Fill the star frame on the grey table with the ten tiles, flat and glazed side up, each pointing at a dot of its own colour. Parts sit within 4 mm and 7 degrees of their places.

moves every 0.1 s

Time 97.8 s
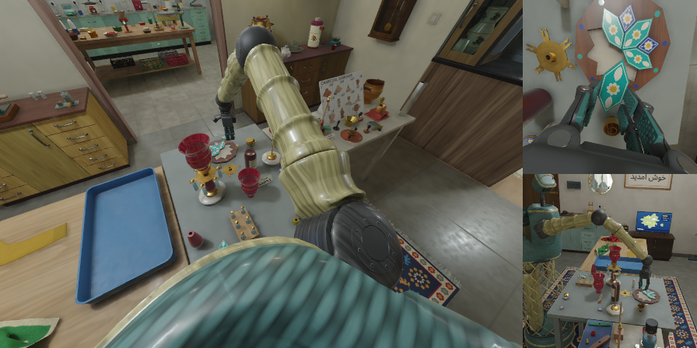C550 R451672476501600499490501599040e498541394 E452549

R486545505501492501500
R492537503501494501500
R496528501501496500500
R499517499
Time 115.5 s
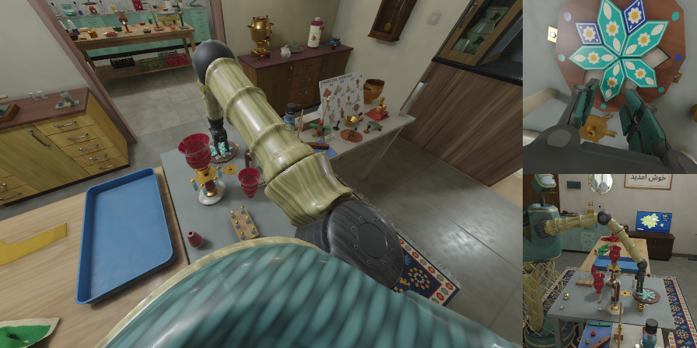C550 R440684460500600500586500552047e471542382 E452549

R511449496500496500500
R516448494500496500500
R519448492500496500500
R523450489499496500500
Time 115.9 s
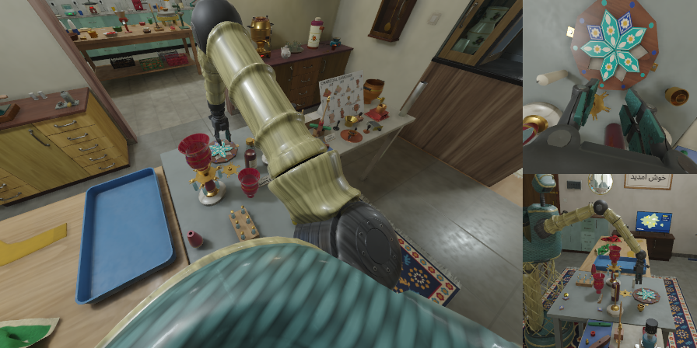C550 R446662458499600501582500557047e478522378 E452549

R527453486499495499500
R530458482499495499500
R533461480500495499500
R536465477500494499500
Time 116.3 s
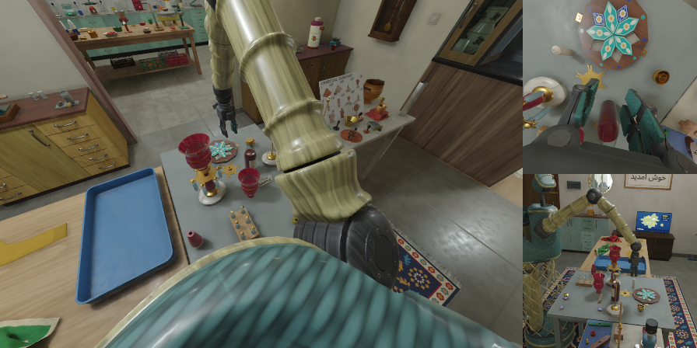C550 R459643451499600501578500563047e489502371 E452549

R539470474499494500500e529459479
R543476471499495500500e530463479
R544483469499495499500e532467480
R545489468499494499500e533471482
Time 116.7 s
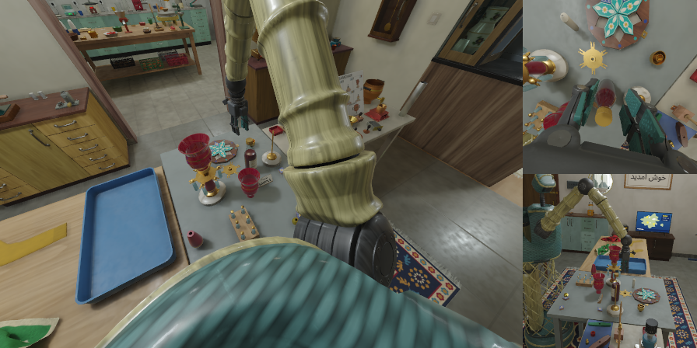C550 R477632439499600501572500569047e503486363 E452549

R546495468499494499500e533475484
R546501467500494499500e532479486
R546506467500494499500e531483488
R545510467499494499500e530487492
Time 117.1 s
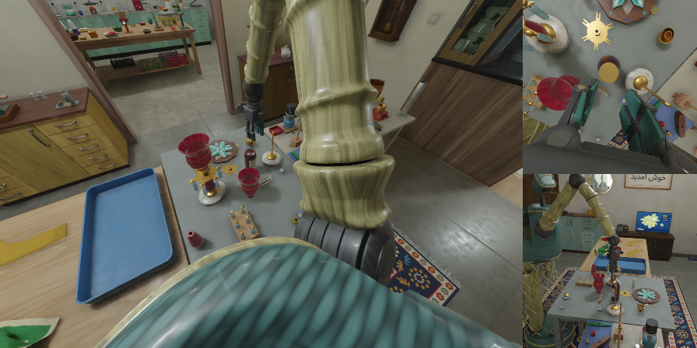C550 R497631425499600501566500575047e517477357 E452549

R544514468499494500500e529491495
R543519469500494500500e527495497
R543521470500494499500e526498500
R542524470499494499500e526501503
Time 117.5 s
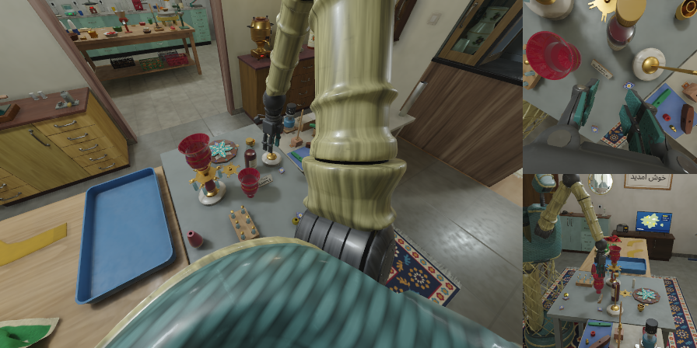C550 R516639411499600500559500581047e530476357 E452549

R541525471500494499500
R540528472500494499500
R539529473500494500500
R539531473500494500500
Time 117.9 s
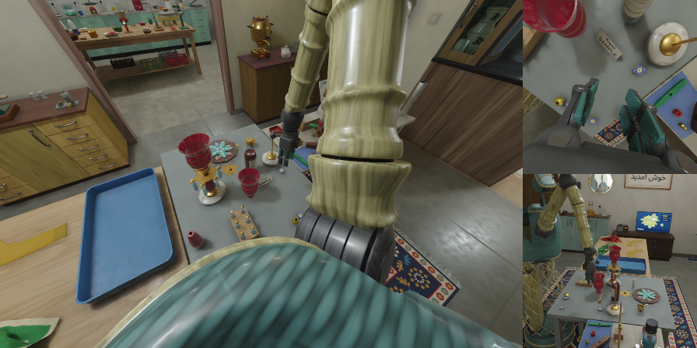C550 R534650399499600500551500586047e542480362 E452549

R539532473500495499500
R538533475500495499500
R537534475500495499500
R537535475500495499500
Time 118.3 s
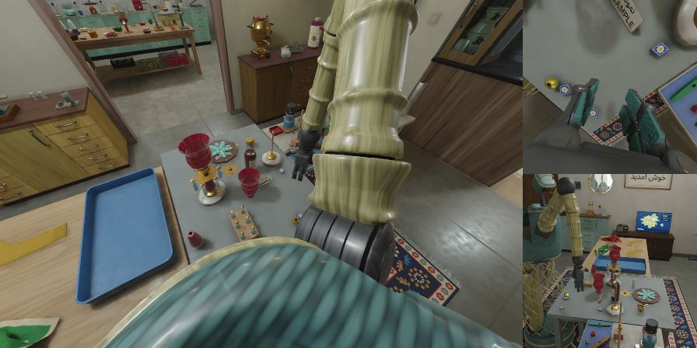C550 R550664388499600500544500590047e552489370 E452549

R537536475500495500500
R536537475500496500500
R534536476500497499500
R531534477500497499500
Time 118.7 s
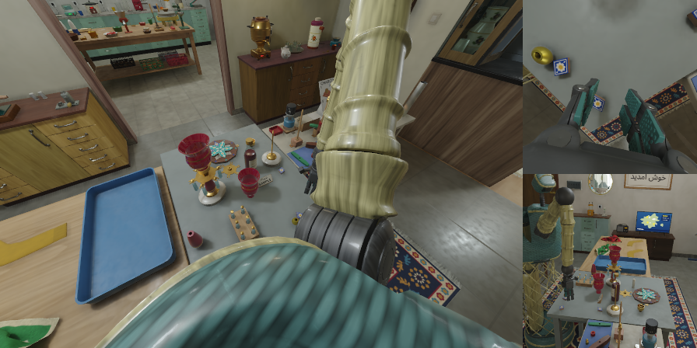C550 R566680378499600500538500592047e562504379 E452549

R527531479500497499500
R522526482500498500500
R515519487500498500500
R507513493
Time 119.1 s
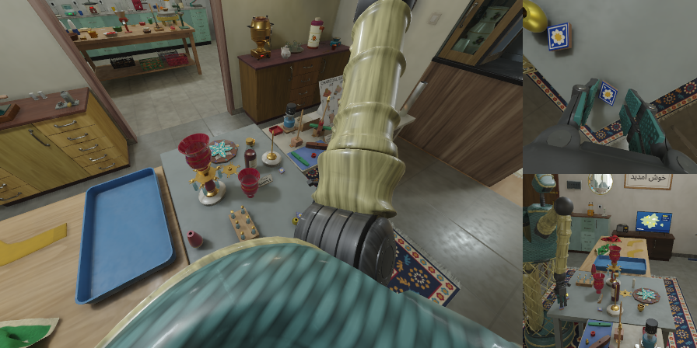C550 R575691370499600500535500594047e570516384 E452549

R501508498
R499504500
R499501499
hold
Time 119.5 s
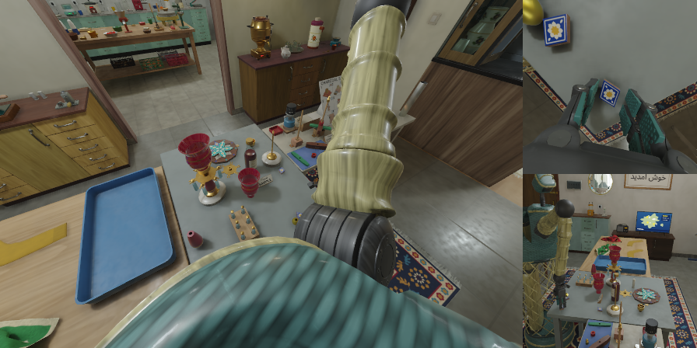C550 R576693370500600500534500594047e570518385 E452549

hold
R499506500
R498510499
R499509499
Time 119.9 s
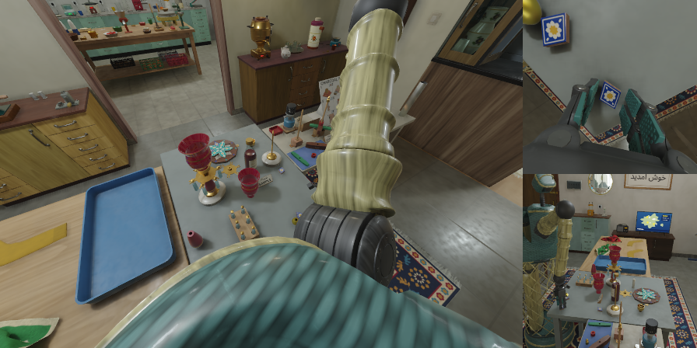C550 R576695370500600500534500594047e569520387 E452549

R499506499
R499503499
hold
hold
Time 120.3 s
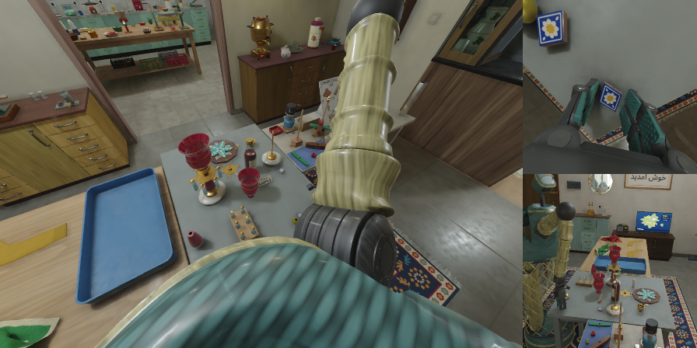C550 R576697370500600500534500594047e569522388 E452549

R500502499
hold
R500502500
hold
hold
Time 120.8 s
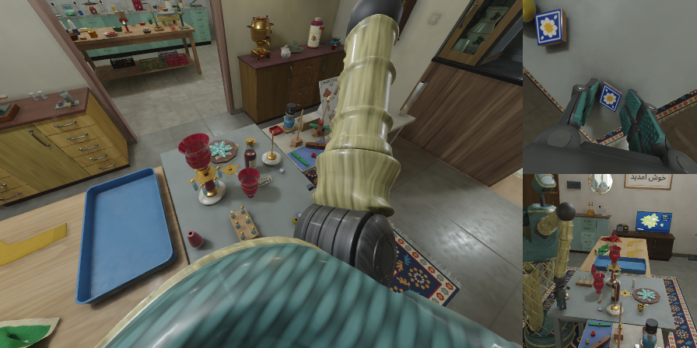C550 R576697370500600500534500594047e569522388 E452549

hold
R499501499500500500478
hold
hold
hold
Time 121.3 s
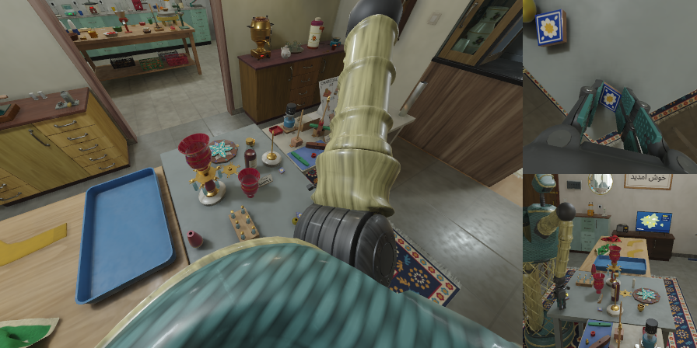C550 R576697370500600500534500594032e569523388 E452549

hold
hold
R500500500500500500490
hold
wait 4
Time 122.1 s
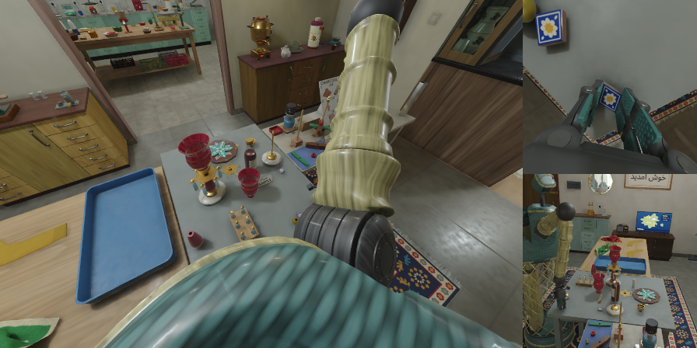C550 R576697370499600500534500594032e569522388 E452549

R499494499
R499486500
R497476502500499500500
R494469505500498499500
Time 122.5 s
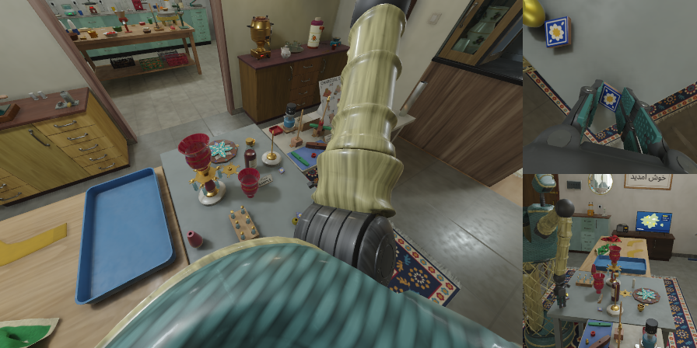C550 R576691370499600500534500594032e569516384 E452549

R487468513500498499500
R479471521500498500500
R472475530500497500500
R467478535500497500500
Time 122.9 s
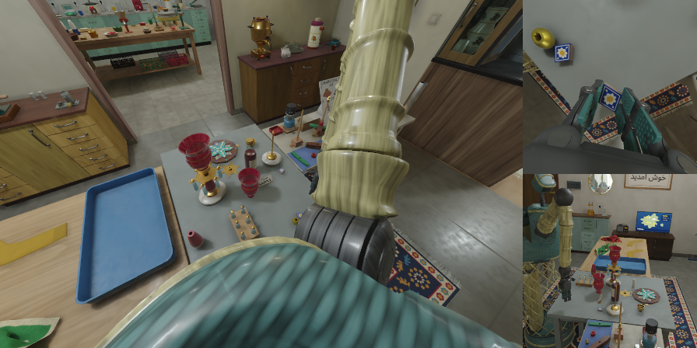C550 R568678379500600500530500595032e563502378 E452549

R464480537500496500500
R463480537500496501500
R464480535500496501500
R464479536501496500500
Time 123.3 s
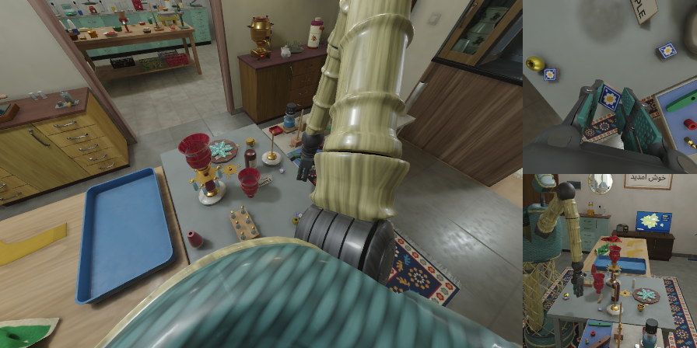C550 R552669395500600500525500597032e555494373 E452549

R464479535501496500500e483485490
R463478535500496500500e488487491
R463478536500495501500e491489492
R464479535500495501500e492492494
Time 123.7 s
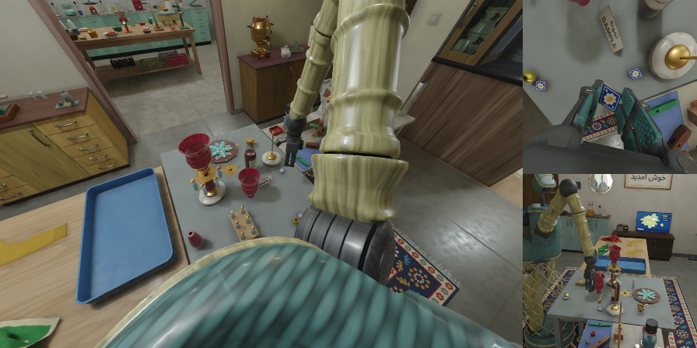C550 R537659411500600500518500598032e548490371 E452549

R464480535500495501500
R463480536501495500500
R462481536501495500500
R462483536500495500500
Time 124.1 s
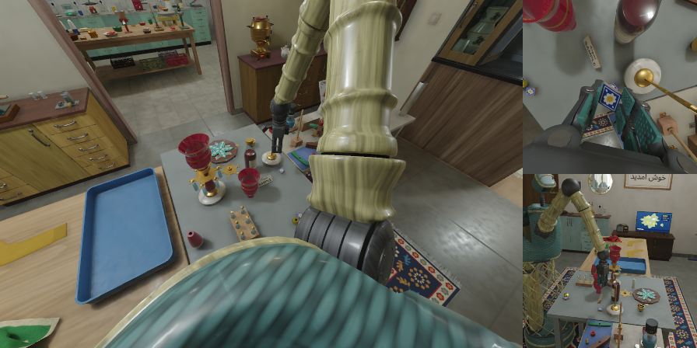C550 R520650426500600500511500599032e543489371 E452549

R462485536500495501500
R462487537501495501500
R461490537501496500500
R459492537500495500500
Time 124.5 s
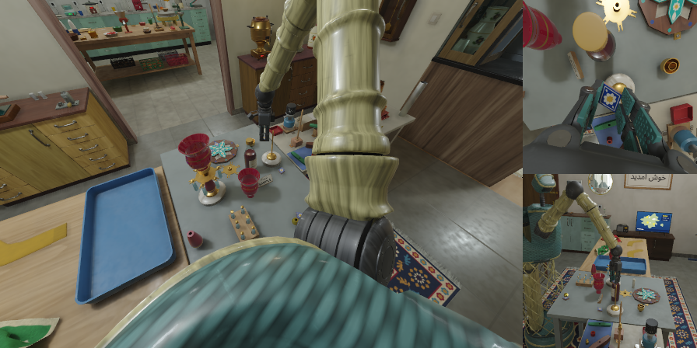C550 R504644443500600500504500600032e536494375 E452549

R459496536500495500500
R459501537501495501500
R459507536501495501500
R459511535501496501500
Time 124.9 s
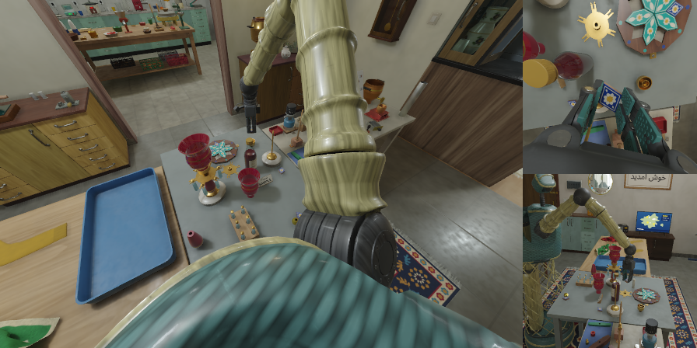C550 R486643459500600499496501600032e527505383 E452549

R460517532501496500500
R460522530501496500500
R461527528501496501500
R463532527501496501500
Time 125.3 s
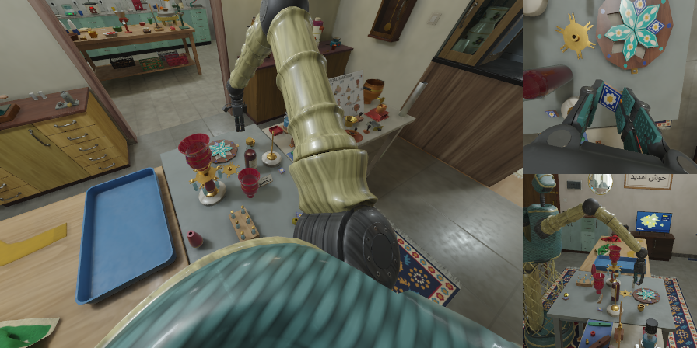C550 R469652473501600499490501599032e514522391 E452549

R465537523501496501500
R466540520501496501500
R468542517502496500500
R469544514502497500500
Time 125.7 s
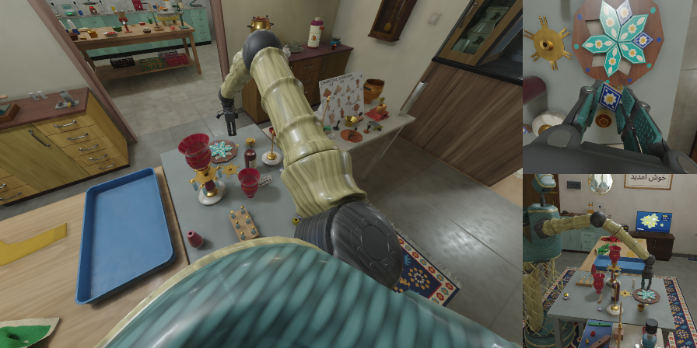C550 R454668482501600499484501599032e501544395 E452549

R473543510501497501500
R477540508501497501500
R484533505
R489525502501499500500
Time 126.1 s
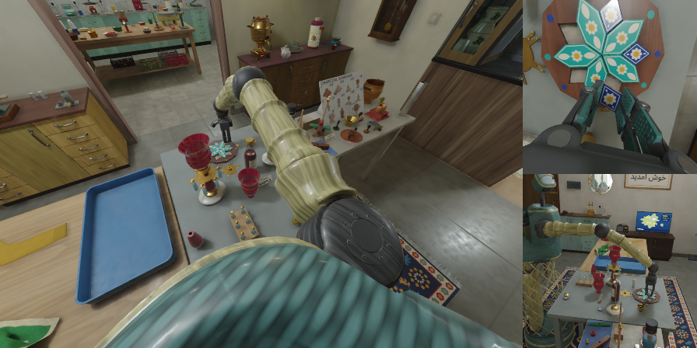C550 R444685486500600499480501598032e492565396 E452549

R494516500
R498509499
R500504500
R501502500
